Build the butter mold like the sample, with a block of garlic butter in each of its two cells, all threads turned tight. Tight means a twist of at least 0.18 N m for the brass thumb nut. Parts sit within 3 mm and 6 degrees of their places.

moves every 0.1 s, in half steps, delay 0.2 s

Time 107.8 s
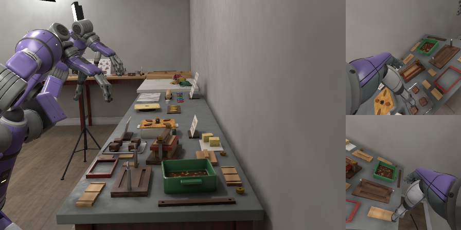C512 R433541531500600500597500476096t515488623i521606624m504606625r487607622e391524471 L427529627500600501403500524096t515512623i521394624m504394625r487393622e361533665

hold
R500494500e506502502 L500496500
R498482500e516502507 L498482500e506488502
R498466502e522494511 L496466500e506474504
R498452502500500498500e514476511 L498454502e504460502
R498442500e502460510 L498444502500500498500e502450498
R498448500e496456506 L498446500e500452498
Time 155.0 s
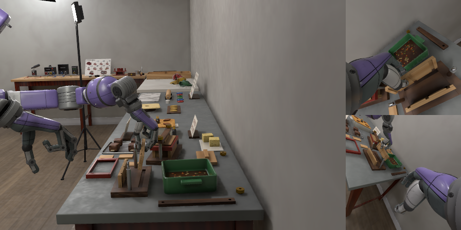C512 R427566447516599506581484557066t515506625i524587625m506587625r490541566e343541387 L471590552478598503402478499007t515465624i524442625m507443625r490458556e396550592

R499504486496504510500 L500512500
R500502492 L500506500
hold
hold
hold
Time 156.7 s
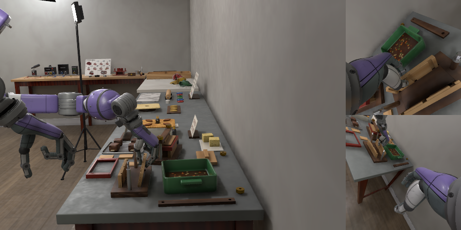C512 R426568440500600500585500552066t515506625i524587625m506587625r490541566e346539388 L471604551479597513402478502007t515465624i524442625m506443626r490457556e397556591

L490504502501502480500
L484502499499502472500
L484500497499502474500
L488502494499502484500
L494502490500502492500
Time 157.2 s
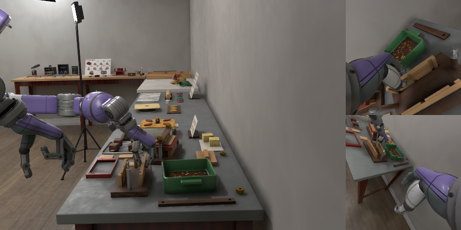C512 R426568440500600500585500552066t515506625i524587625m506587625r490541566e346539388 L470605551494599513400494503007t515465624i524442625m506443626r490457556e394558596

L498502492498500498500
L498506498494500500500
L498510504488500500500
L500514508486500499500
L500512510486500501500
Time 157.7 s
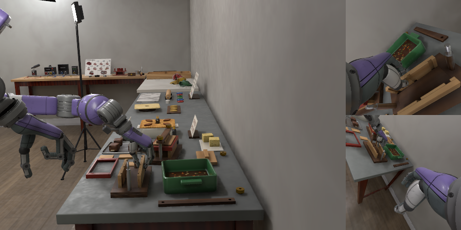C512 R426568440500600500585500552066t515506625i524587625m506587625r490541566e346539388 L469606550500599510400499504007t515465624i524442625m506443626r490457556e392559599

L500508506
L500502502496500500500
hold
hold
Lt501490497i499505498m500505497
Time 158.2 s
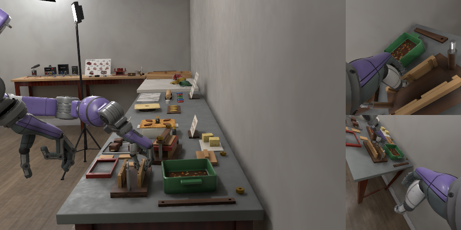C512 R426568440500600500585500552066t515506625i524587625m506587625r490541566e346539388 L469608551500600502400500504007t515465624i524442625m506443626r490457556e390562602

L500500500t500497499i500502499m500502499
Lt500501500i500499500m500499500
L500496500t500501500i500499500m500499500
L500476500t500502500i500498500m500498500
L500454502t500499500i500499500m499500500e504472502
L500448504t500503500i500497500m500497500
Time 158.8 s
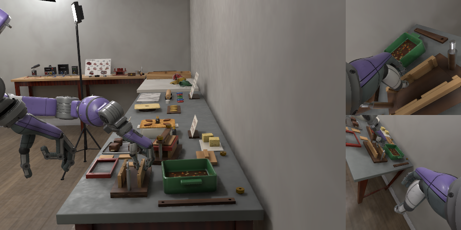C512 R426568440500600500585500552066t515506625i524587625m506587625r490541566e346539388 L469608551500600502400500504011t515467625i524441625m506442626r490457556e389562602

L500448512t500508500i500491500m500490500r500502504
L503428534500496500500t500514500i500486501m500485500r500503506
L506406560498492500500t500517500i500482501m500482500r500502507
L507398584498490500500t500518500i500481500m500482499r500501506
L504418596498492500500t500515500i500485500m500485500r500500504
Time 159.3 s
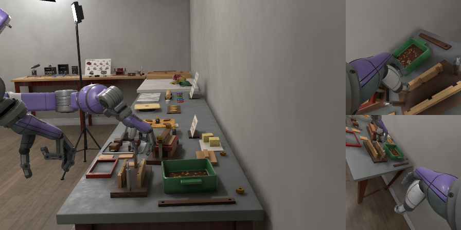C512 R426568440500600500585500552066t515506625i524587625m506587625r490541566e346539388 L470592556500600502400500502032t515477625i524430625m506430626r490459560e389555604

L505450612498492500500t500510500m500490500r500500503e466476541
L507478624498490500500m500495500e462486542
L509496624498492500500
L507500614500492500500
L505500584500494500500
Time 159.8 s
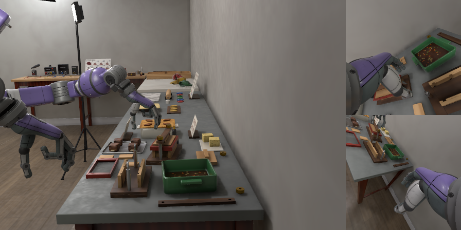C512 R426568440500600500585500552066t515506625i524587625m506587625r490541566e346539388 L471577579500600500400500495067t515494625i524412626m506412626r490459565e382548613

L504500552
L503500526
hold
hold
hold
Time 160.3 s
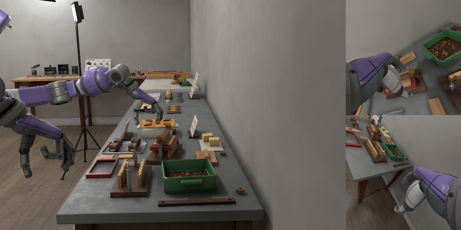C512 R426568440500600500585500552066t515506625i524587625m506587625r490541566e346539388 L472577599500600500400500491068t515495625i524412626m506411625r490459566e378548617

B501501500
B504504500
B508508500
B513513500
B518518500
B522523500
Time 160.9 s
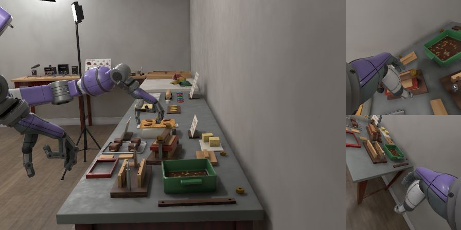C512 R428567442500600500585500552066t515506625i524587625m506587625r490541566e347539389 L473577601500600500400500491068t515495625i524412626m506411625r490459566e379548619

B525526500
B528529501
B531531501
B534534500
B536537500
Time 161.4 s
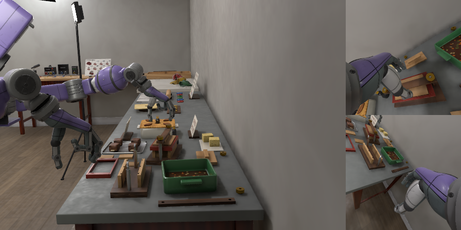C512 R439567453500600500585500552066t515506625i524587625m506587625r490541566e359539401 L484577612500600500400500491068t515495625i524412626m506411625r490459566e391548631

B538539500
B538539501
B539540501
B538539500
B539539500
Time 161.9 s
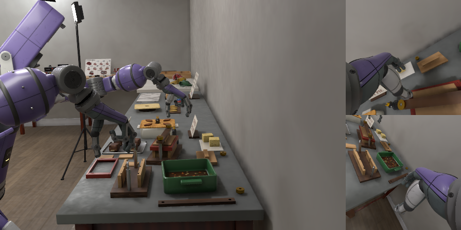C512 R460568475500600500585500553066t515506625i524587625m506587625r490541566e378539420 L505577634500600500400500490068t515495625i524412626m506411625r490459566e409548650

B537538500
B536538501
B534535500
B531531500
B528528500
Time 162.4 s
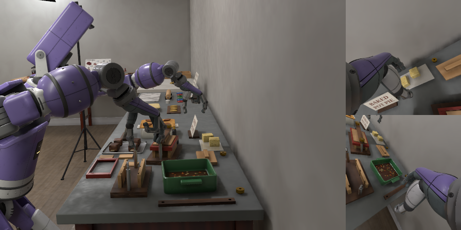C512 R478568493500600500585500553066t515506625i524587625m506587625r490541566e397539440 L523577652500600500400500490068t515495625i524412626m506411625r490459566e429548670

B524525501
B521521501
B517517500
B512513500
B508508500
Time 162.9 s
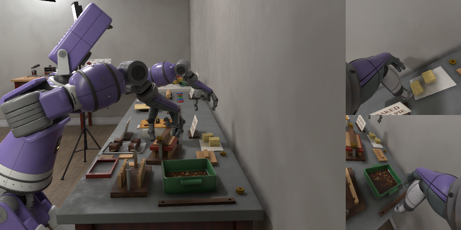C512 R493567508500600500585500553066t515506625i524587625m506587625r490541566e412539455 L537577668500600500400500490068t515495625i524412626m506411625r490459566e442548684

hold
hold
hold
hold
hold
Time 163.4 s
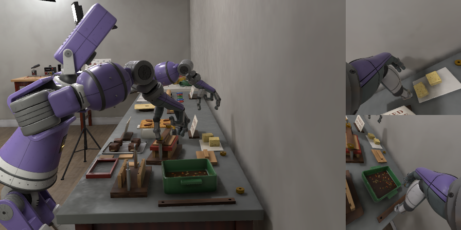C512 R495568511500600500585500553066t515506625i524587625m506587625r490541566e415539458 L540577670500600500400500490068t515495625i524412626m506411625r490459566e446548688

hold
hold
hold
L496556500
L492610500
L492622500
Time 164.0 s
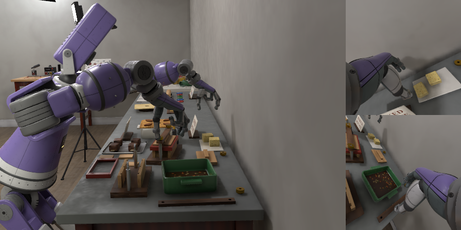C512 R495568511500600500585500553066t515506625i524587625m506587625r490541566e415539458 L540577670500600500400500490068t515495625i524412626m506411625r490459566e446548688

L494594498
L498556498
L500532500500498500500
L500514500
hold
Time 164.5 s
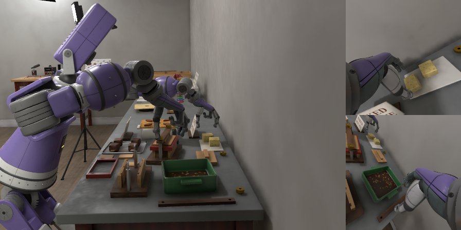C512 R495568511500600500585500553066t515506625i524587625m506587625r490541566e415539458 L538600670500600500400500490068t515495625i524412626m506411625r490459566e443558690

hold
hold
L504522498
L508542496e504508494
L506546496
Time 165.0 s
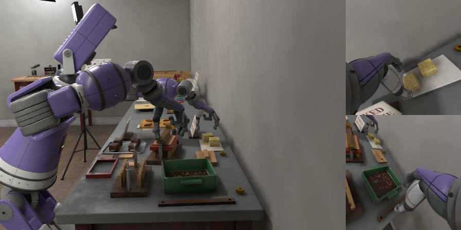C512 R495568511500600500585500553066t515506625i524587625m506587625r490541566e415539458 L538602670500600500401500489068t515495625i524412626m506411625r490459566e443558690

L502532498
L500522500
L500514500
hold
hold
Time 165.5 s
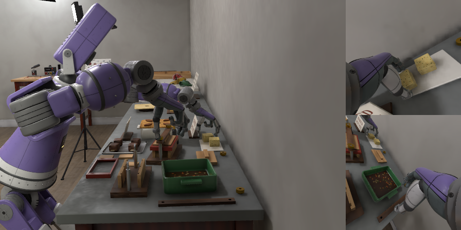C512 R495568511500600500585500553066t515506625i524587625m506587625r490541566e415539458 L540611669500600500401500489068t515495625i524412626m506411625r490459566e443561689

hold
Lt500496500i499503500m500505500
hold
Li500503500m500505500
Lt500496500i500503500m500505500
Li500503500m500505500
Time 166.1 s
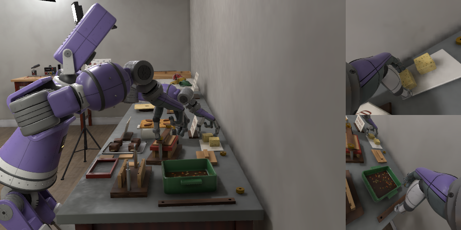C512 R495568511500600500585500553066t515506625i524587625m506587625r490541566e415539458 L540611669500600500401500489062t515492625i523415626m506416625r490459566e443561689

Lt500496500i500504500m500505500
Lt500496500i500504500m500505500
Lt500496500i500504500m500505500
Lt500496500i500505500m500505500
Lt500501500i500505500m500500499
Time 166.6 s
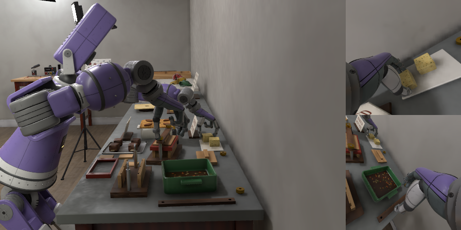C512 R495568511500600500585500553066t515506625i524587625m506587625r490541566e415539458 L540611669500600500401500489051t515487625i524420626m506422626r490459566e443561689

Li500506500
Lt500500499i500501500m500501500
Lt500494499i500502499m500504500
Lt501488499i500503499m500506499r500500497
Lt501486499i499505499m500506499
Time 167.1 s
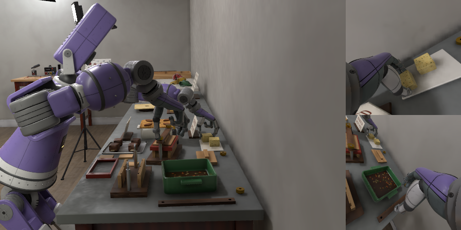C512 R495568511500600500585500553066t515506625i524587625m506587625r490541566e415539458 L540611669500600500401500489049t515488624i524424626m506424625r490459566e443561689

Lr500500497
Li499506499m500507498r500500497
Lt500489499i500507499
Lr500500497
hold
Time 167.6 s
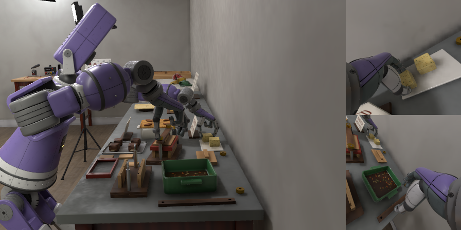C512 R495568511500600500585500553066t515506625i524587625m506587625r490541566e415539458 L540611669500600500401500489044t516484624i523425625m506425625r490459562e443561689

Lr500499497
L500480500500504500500
L500446500500506500500
L500406500500514500500i499505500r500499498
L500380498500524500500
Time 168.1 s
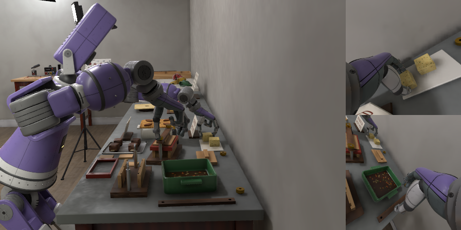C512 R495568511500600500585500553066t515506625i524587625m506587625r490541566e415539458 L540609669500600500400500491044t515485625i524426625m506426625r490458558e443561689

L494374492500534500500
L483390475500538500500
L464420450500538500500e494470508
L447450424500536500500e485480513
L434478405500536502500e483494513
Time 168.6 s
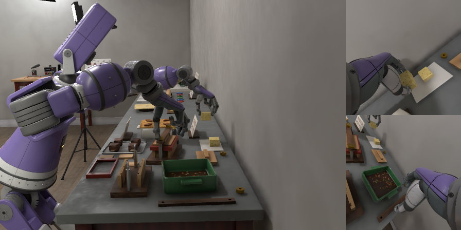C512 R495568511500600500585500553066t515506625i524587625m506587625r490541566e415539458 L537581666500600500401500516044t515485625i523426626m506426625r490458556e444552690

L424492391498536502500e486502511
L419498385498538502500e490504508
L417502380498538502500e498504502
L421502385500536500500e504502496
L419504383500536502500
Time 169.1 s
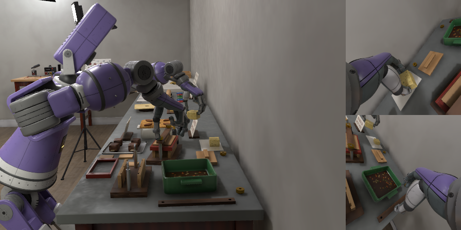C512 R495568511500600500585500553066t515506625i524587625m506587625r490541566e415539458 L521576643500600500410500544044t515485625i523426626m506426625r490458556e440550693

L419500383498536502500
L421502385498536502500
L421500385498536502500
L419500385500538502500e544498460
L421500387500536502500e548494452
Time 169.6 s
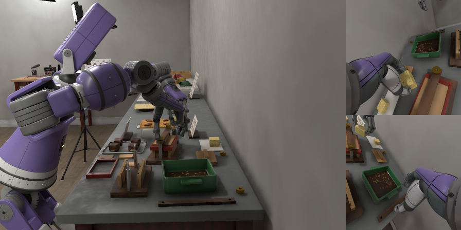C512 R495568511500600500585500553066t515506625i524587625m506587625r490541566e415539458 L501576613500600500429500570044t515485625i523426626m506426625r490458556e445551689

L421500385500536500500e552494442
L421500383498536500500
L423500387498536500500
L421500387500538502500
L421500387500536502500
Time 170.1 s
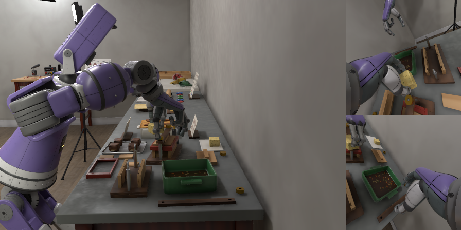C512 R495567511500600500585500553066t515506625i524587625m506587625r490541566e415539458 L479577580500600500458500591044t515485625i523426626m506426625r490458556e458550675

L430514399498536500500
L443542420498536500500e525520427
L466566453498532500500
L485582479498526500500
L496574496498518500500
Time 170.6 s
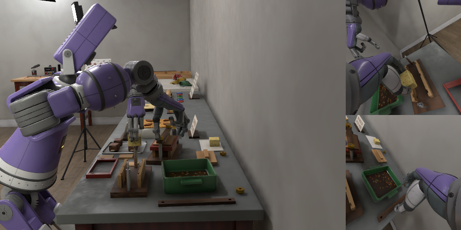C512 R495568510500600500585500553066t515506625i524587625m506587625r490541566e415539458 L461582555500600501490499599044t515485625i523426626m506426625r490458556e469551652

L500546502
L500518502
L500508500
L502504500
hold
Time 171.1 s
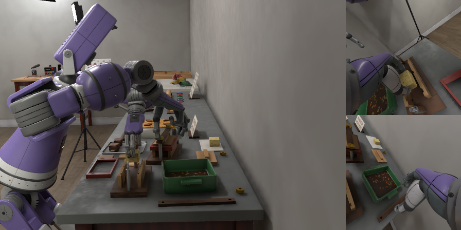C512 R495567511500600500585500553066t515506625i524587625m506587625r490541566e415539458 L460595554500600500500500600044t515485625i523426626m506426625r490458556e469561650

hold
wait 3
L498506500500508496500
L498514500498516492500
L498526500498514492500
L500532502
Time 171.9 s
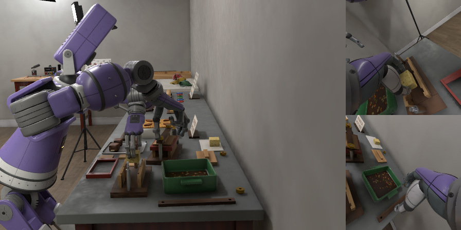C512 R495568511500600500585500553066t515506625i524587625m506587625r490541566e415539458 L461595554500600500500500600044t515485625i523426626m506426625r490458556e468561650

L500536502500502500500
L500534500500502500500
L500532500
L500528500
L500520500
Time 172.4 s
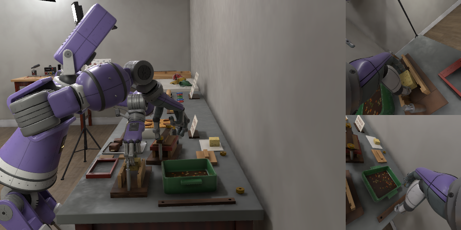C512 R495568511500600500585500553066t515506625i524587625m506587625r490541566e415539458 L461603554504600499509501600044t515485625i523426626m506426625r490458556e467566651

L500514500
hold
hold
hold
R510506510498494498500t500499500i500501500m500501500 Lt500494500i500503500m500503500
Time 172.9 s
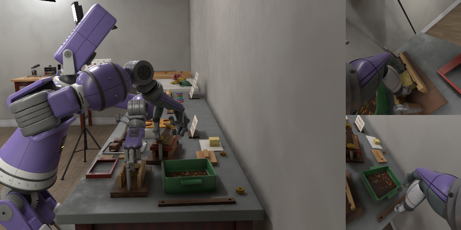C512 R495568511500600500585500553066t515506625i524587625m506587625r490541566e415539458 L461608554505600499509501600044t515485625i523426626m506426625r490458556e466569651

R521512523498488496500 Lt499500500i500501500m500501500
R531518533496484496500 Lt500501500i500499500m500499500
R534520537496482494500m500501500 Lt500501500i500498500m500498500
R536524542496480492500 L500494500t500501500i500497500m500497500
R536524542496478492500 L500482500t500502500i500497500m500497500
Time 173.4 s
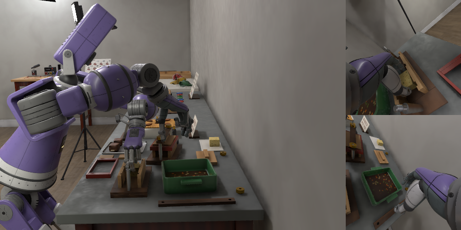C512 R500570516503600498580499560067t515506625i524588625m506588625r490541566e419538460 L460608554505600499509501600047t515487625i524425626m507425625r490458556e466569651

R538522540496478494500 L500458500t500504500i500496500m500496500e508468498
R538522542496478494500 L502432504500498500500
R538522542496480492500 L511404526500488500500t500500499i500496500r500501504
R536524540496480492500e541496524 L518390551500478502500t500498500m500499500r500502506
R536522542496480492500e543496526 L525382569500470502500i500499499r500502508
